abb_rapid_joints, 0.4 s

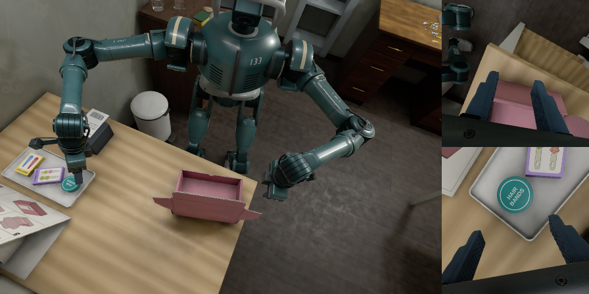R joints 90 68 -88 91 -107 85 -101, 517 -456 892, 23 -22 -95, -82 -57 -6, 78. L joints 90 37 -79 90 -84 103 -37, 481 170 931, -11 -5 -99, 99 -2 -10, 40. Torso joints 303. Base. Camera 770 -29 1632, -51 3 -86, -13 98 12
T_ROB_R: MoveAbsJ [89.9,67.8,-87.7,90.7,-106.9,84.9,-101.2], vmax, fine, tool0;
T_ROB_R: g_MoveTo 77.9;
T_ROB_L: MoveAbsJ [89.6,37.3,-78.6,90.0,-83.7,102.6,-37.1], vmax, fine, tool0;
T_ROB_L: g_MoveTo 40.2;
Set_torso [303.0];
Set_base [0.0,0.0,0.0];

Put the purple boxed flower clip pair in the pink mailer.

T_ROB_R: MoveAbsJ [90.0,63.5,-89.1,63.6,-102.1,86.2,-107.3], vmax, fine, tool0;
T_ROB_L: MoveAbsJ [92.2,38.6,-80.4,78.1,-69.4,105.0,-17.1], vmax, fine, tool0;
Set_torso [301.3];
Set_base [-0.2,0.1,0.0];
